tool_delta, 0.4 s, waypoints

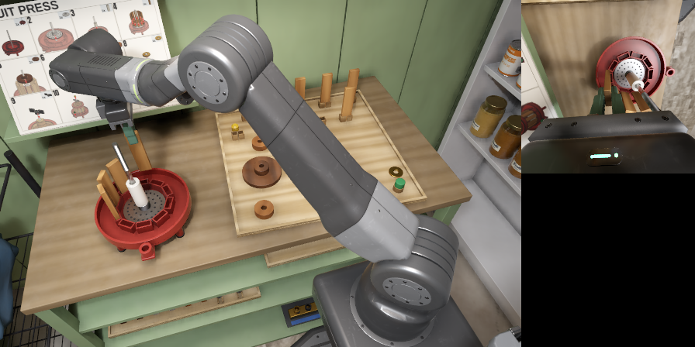R -339 602 661, 1 100 0, 25 0 -97, 11. Base. Camera 833, -4 75 66, 100 5 0

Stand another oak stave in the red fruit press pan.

R475506531500499500489 B500500500
